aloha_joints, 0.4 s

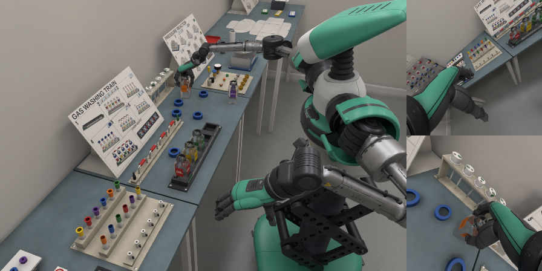R joints 74 71 -73 58 88 -45 -2, 579 -597 73, 0 0 -100, 98 -20 0, 44, tips 15 17 124, 24 76 125, 6 77 125, -10 40 59, -21 40 54. L joints 109 107 -74 116 105 -79 -8, 378 432 298, -1 0 -100, -94 34 1, 96, tips 15 12 123, 21 -106 124, 4 -106 125, -13 -107 122, -28 -104 102. Torso joints 238. Base. Camera 469 911 908, 1 -79 -62, -100 0 -2
[1.896, 1.866, -1.300, 2.025, 1.830, -1.372, -0.145, 1.00, 0.015, 0.012, 0.123, 0.021, -0.106, 0.124, 0.004, -0.106, 0.125, -0.013, -0.107, 0.122, -0.028, -0.104, 0.102, 1.300, 1.236, -1.274, 1.018, 1.535, -0.781, -0.043, 0.46, 0.015, 0.017, 0.124, 0.024, 0.076, 0.125, 0.006, 0.077, 0.125, -0.010, 0.040, 0.059, -0.021, 0.040, 0.054, 0.238, 0.000, 0.000, 0.000]

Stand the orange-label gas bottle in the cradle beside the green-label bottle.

[1.896, 1.868, -1.300, 2.025, 1.831, -1.372, -0.147, 1.00, 0.015, 0.012, 0.123, 0.021, -0.106, 0.124, 0.004, -0.106, 0.125, -0.013, -0.107, 0.122, -0.028, -0.104, 0.102, 1.338, 1.328, -1.267, 1.245, 1.409, -0.851, 0.167, 0.31, 0.018, 0.047, 0.116, 0.023, 0.061, 0.123, 0.005, 0.061, 0.121, -0.010, 0.041, 0.057, -0.021, 0.041, 0.051, 0.238, 0.000, 0.000, 0.000]
